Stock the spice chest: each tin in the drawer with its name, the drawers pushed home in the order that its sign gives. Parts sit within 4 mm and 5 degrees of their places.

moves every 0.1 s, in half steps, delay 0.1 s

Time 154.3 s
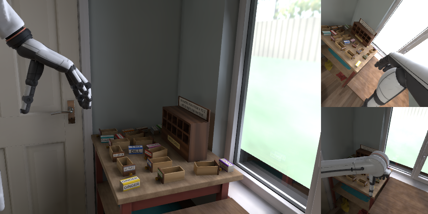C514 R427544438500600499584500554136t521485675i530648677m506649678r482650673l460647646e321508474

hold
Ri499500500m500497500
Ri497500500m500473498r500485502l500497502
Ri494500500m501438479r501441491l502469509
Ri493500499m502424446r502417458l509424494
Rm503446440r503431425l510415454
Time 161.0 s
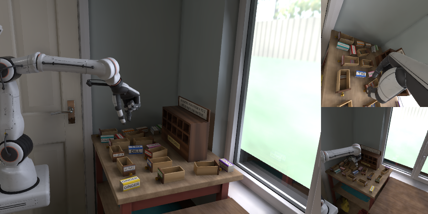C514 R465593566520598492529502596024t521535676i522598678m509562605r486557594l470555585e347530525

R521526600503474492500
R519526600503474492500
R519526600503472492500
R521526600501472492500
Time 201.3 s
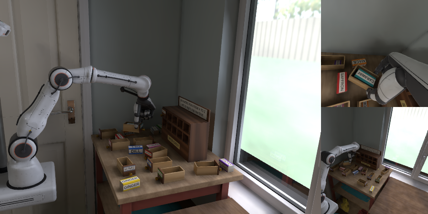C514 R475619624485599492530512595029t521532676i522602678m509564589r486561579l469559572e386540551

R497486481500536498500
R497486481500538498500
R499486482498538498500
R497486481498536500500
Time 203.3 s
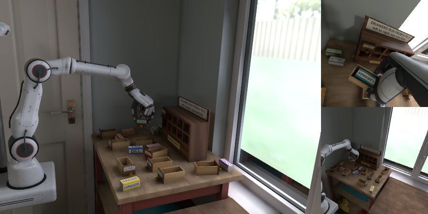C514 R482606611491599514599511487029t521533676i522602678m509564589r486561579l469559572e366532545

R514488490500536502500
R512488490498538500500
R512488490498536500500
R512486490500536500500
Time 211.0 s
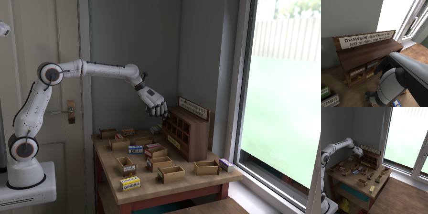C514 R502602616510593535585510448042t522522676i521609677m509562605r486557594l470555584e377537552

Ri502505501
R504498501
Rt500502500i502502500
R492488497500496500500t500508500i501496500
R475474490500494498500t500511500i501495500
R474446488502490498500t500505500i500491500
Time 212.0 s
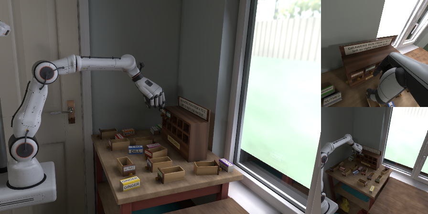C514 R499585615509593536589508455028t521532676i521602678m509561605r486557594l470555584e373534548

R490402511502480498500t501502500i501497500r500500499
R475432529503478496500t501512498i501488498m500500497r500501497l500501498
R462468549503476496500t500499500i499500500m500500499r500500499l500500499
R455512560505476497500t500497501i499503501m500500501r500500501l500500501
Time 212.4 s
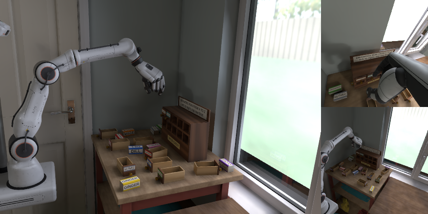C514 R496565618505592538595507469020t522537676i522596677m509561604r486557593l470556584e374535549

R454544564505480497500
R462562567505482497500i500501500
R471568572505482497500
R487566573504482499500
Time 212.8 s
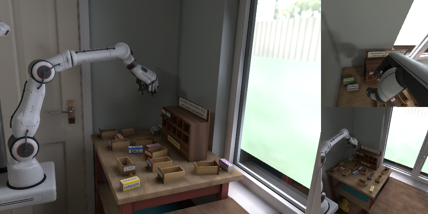C514 R487573632501592540599505485025t521534677i522599678m509561605r486557594l470556585e369534548

R503564575504480499500
R517562577505480497500
R527558577505482497500
R535556578506482499500
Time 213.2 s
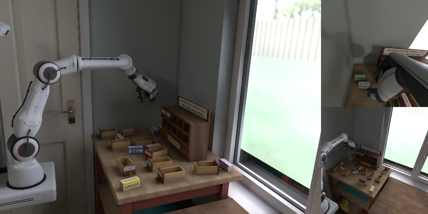C514 R487589652496591542600503502025t522534677i522599678m509561605r486557594l470556585e377538557

R541552575506482499500
R548552574507482497500
R550554572507482497500
R549562564507482497500
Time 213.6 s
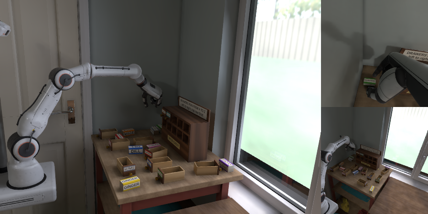C514 R495599667491590542599503515025t522534677i522599678m509561605r486557594l470556585e387546565

R548568558507482497500
R542574543509482497500
R535576523509482497500
R528566504507486497500
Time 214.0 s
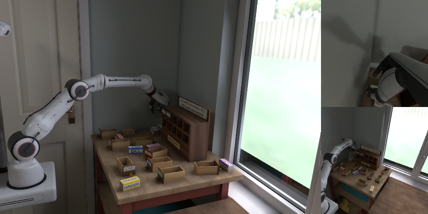C514 R504614680485589543595502530025t522534677i522599678m509561605r486557594l470556585e401560575

R515548492504490499500
R505526491504496499500
R503510492
hold
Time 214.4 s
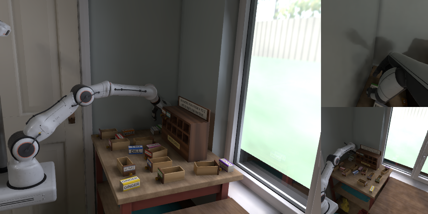C514 R507626681482588544593500538025t522534677i522599678m509561605r486557594l470556585e405565575

hold
R497516495
R495534495
R496540497
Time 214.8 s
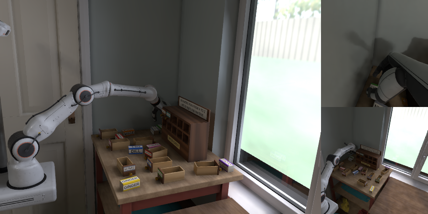C514 R507628680483588544593500537025t522534677i522599678m509561605r486557594l470556585e405565575

R498532498
R499526496500502500500
R497524495
R498512498
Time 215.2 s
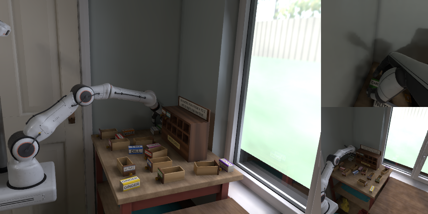C514 R507636680483588544593500537025t522534677i522599678m509561605r486557594l470556585e406566575

hold
hold
hold
R498498498t500504500i500498500
Rt500506500i500496500
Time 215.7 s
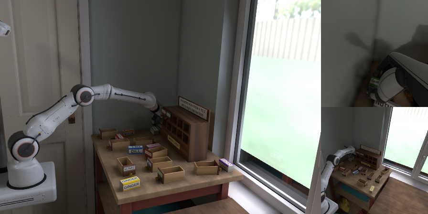C514 R507637680483588544593500537025t522534677i522599678m509561605r486557594l470556585e406566575

Rt500506500
Rt500505500i500496500
Rt500505500i500496500
Rt500502499i500498499
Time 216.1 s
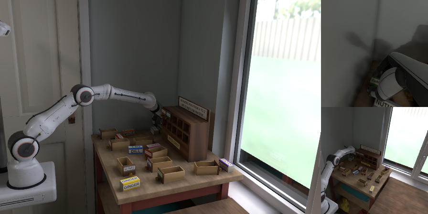C514 R507637680483588544593500537016t522540677i522595678m509561605r486557594l470556585e406566575

Rt500507498i500493498m500500497r500500497l501500498
Rt500513496i501487496m500499495r500500496l501501496
R498494498t501514496i502486497r500500496
R498472500m500500495r500500496l501501496
R495444503m500500495r500500496l501501497
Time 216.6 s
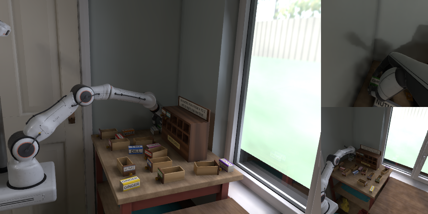C514 R507637680483588544593500536014t521542676i522594678m509561601r486557590l470557581e406566575

R491418505t501513497r500501496l501501497
R486406502m500500496r500501496l500501497
R471404494m500500496r500501496l500500497
R456412481m500500496r500501496l500501497
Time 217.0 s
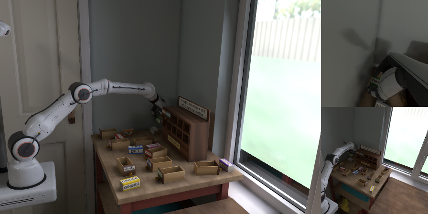C514 R505619681483588544593499536014t521542676i522594678m509561595r486558585l470558577e403563575

R439436462498498500500m500501496r499501496l500501497
R427468447
R422498440m500502498r499502498l500501498
R425518436498500500500
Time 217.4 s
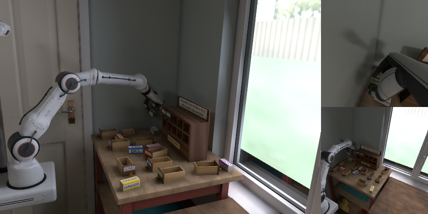C514 R491608673484588544593499536015t521542676i522594678m509562590r486559580l469559573e392549567

R430534431
R436540426496498501500
R461548425
R485558427496498501500
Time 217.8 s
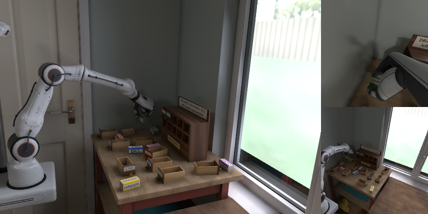C514 R477615658485589543593498536015t521542676i522594678m509563589r485560580l469560572e377538555

R514564435
R532560450
R529554466498500502500
R517540480
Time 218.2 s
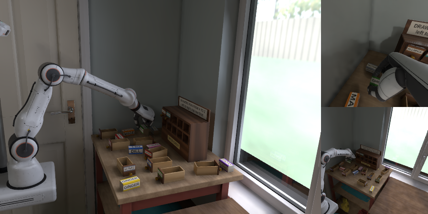C514 R481631645484589542593500537015t521542676i522594678m509563589r485560580l469560572e379538552

R505518493
R501504496
R498498498498500498500
R498498498
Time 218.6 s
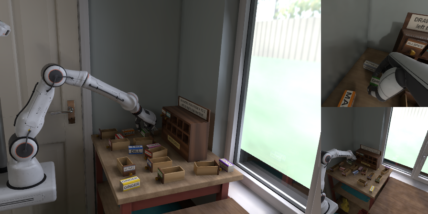C514 R482633644484590541593500537015t521542676i522594678m509563589r485560580l469560572e381538553

R498498498
R498500498
R498506498
R496512497500502500500t502513497m500501499r500501499
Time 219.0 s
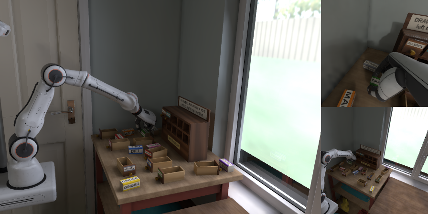C514 R482633644485590541593499537015t521542676i522594678m509563589r485560580l469560572e380538553

R496516497
R496512497
R498506498
hold
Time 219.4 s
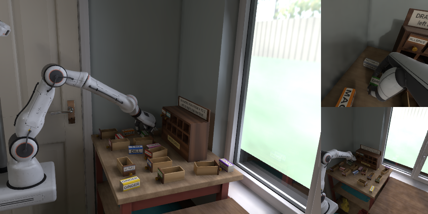C514 R482637644485590541593499536016t522542676i522594678m509564589r486561579l469560572e381538553

hold
R498498498
Rt502510498i501490498
Rt500503499i500497499
R498496500t500499500i500501500
Ri500501500
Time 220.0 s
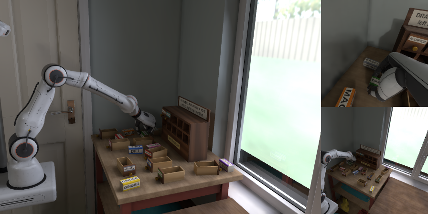C514 R482637644485590541593499536017t522541676i522595678m509564589r486561579l469560572e381539553

R500494498t500498500i500502500
R500482498t500498500i500502500
R498466498t500497500i500503500
R498452498t500496500i500502500m500499504r500499502l500499502
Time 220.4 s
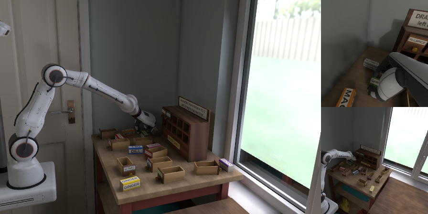C514 R482636644485590541593499536020t522539676i522597678m509564589r486561579l469560572e381538553

R498448498t500496500m500499508r501495505l501496504
R498466498m500499508r500497509l500498506
R500488498m499500509r500499506l501497505
Rm500500503r500500504l501499507
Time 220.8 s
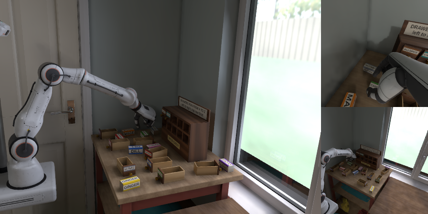C514 R482626644485590541593499536025t522535676i522599678m509563596r486557584l469557576e378537551

R498498498m500500503r500500503l501499506
Rm500500503r500500503l500501504
Rr500500503l501500502
R498498500m500500503r500500503
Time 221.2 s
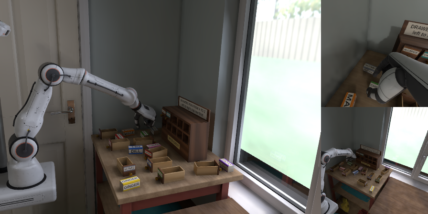C514 R482627644485590541593499536025t522535676i522599678m509562601r486557590l469556583e378537551

Rm500500503r500500503
hold
Rm500500502
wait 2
R505486479494500499500
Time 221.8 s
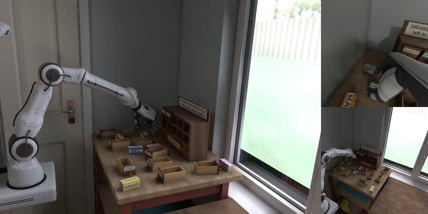C514 R482627644485590541593499536025t522534676i522599678m509562605r486557594l470555585e378537551

R514474458486500496500
R521470442483500493500
R523480441479500493500
R516502458485500494500
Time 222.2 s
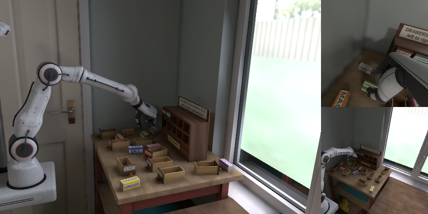C514 R485623636487593534593500536025t522534676i522599678m509562606r486557594l470555585e377536549

R508522475490500497500
R501520490
R501506496
R498498498
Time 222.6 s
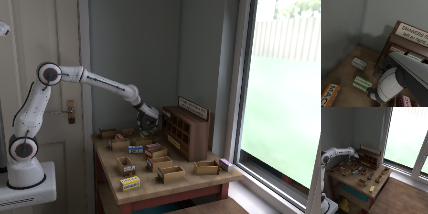C514 R487626630490596526593500536025t522534676i522599678m509562606r486557594l470555585e377536549

hold
R498500500
R498514498500502500500
R498528498500504498500
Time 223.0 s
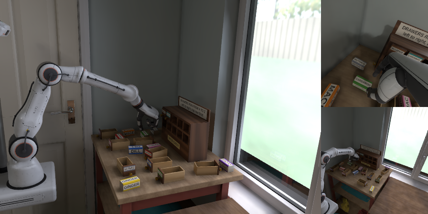C514 R487626630490596526593500536025t522534676i522599678m509562606r486557594l470555585e377536549

R496532497
R496528497
R498524498
R498520498
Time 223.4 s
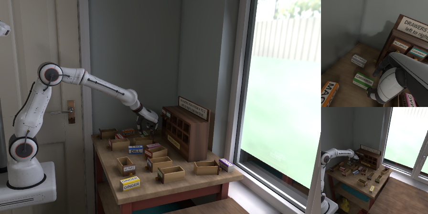C514 R487632630491596526594499534025t522534676i522599678m509562606r486557594l470555585e378537550

R498512498
hold
hold
Rt500502500i500498500
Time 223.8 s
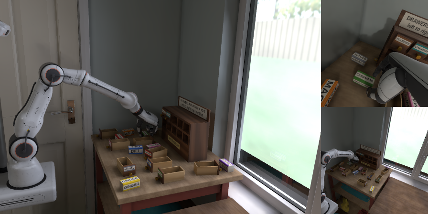C514 R487635630491596526594499534025t522534676i522599678m509562606r486557594l470555585e379537550

Rt500504500i500495500
Ri499495500
Rt499504500i499495500
Rt500503500i500495500
Rt500499500i500498500
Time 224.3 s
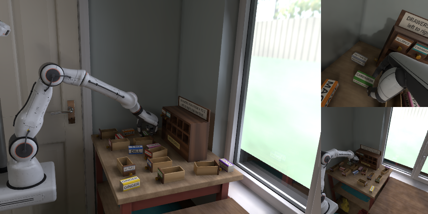C514 R487635630491596526594499534019t522538676i521594678m509562606r486557594l470555585e379537550

Rt501504499i501494498m500500499r500500499l500500499
Rt501510498i502490497m500499495r500500496l500500497
R498494498500502500500t501515496i502486496l501500496
R498470498500504500500m500500495r500500496l501501496
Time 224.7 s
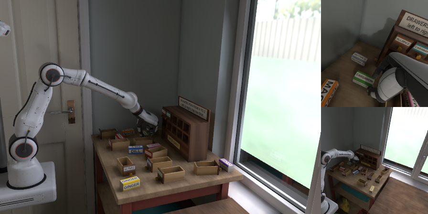C514 R487635630491596526594499534016t522539676i522592678m509562602r486557591l470555582e379537550

R499442496498508500500t501515497m500500495r500500496l501501496
R500416484496516499500t501514497r500500496l501501496
R503408466494524499500m500500496r499501496l500501497
R511416441494530499500m500500496r499501496l500501497
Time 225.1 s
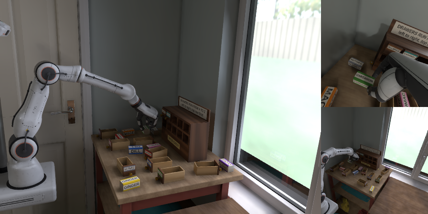C514 R488622627494597525597499525016t522540676i522592678m510562597r487557586l471557577e375535549

R516436420494534499500
R518458406492536499500m500500496r500501496l500501497
R519476398492536501500
R522488394492536501500m500501497r500502498l500501498
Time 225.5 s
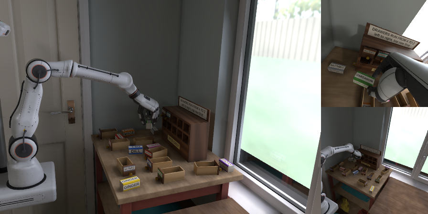C514 R492610607502598522600499496016t522540676i522592678m510562591r486558581l469558574e367532543

R522494394490536500500
R522496392490536502500m500502498r499502499l500501499
R523498390491536503500
R522498394491536503500
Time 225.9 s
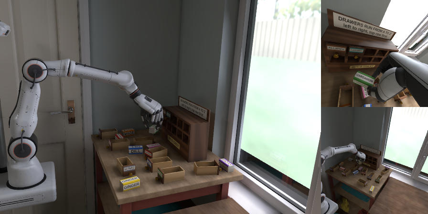C514 R497609587505598517596500472016t522540676i522592678m510564589r486560580l469559573e366532541

R522496394490536502500
R522496392491536503500
R522496394491534505500
R522498394491536505500
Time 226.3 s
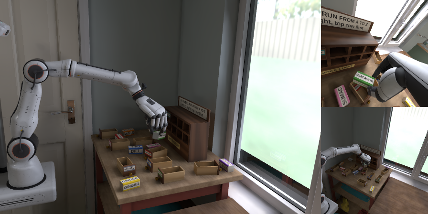C514 R503608563507599511585500448017t522540676i522592678m510564589r485560580l469560572e368532540

R524498392491536505500
R524496392493536505500
R524498394493536505500
R524500392493536505500
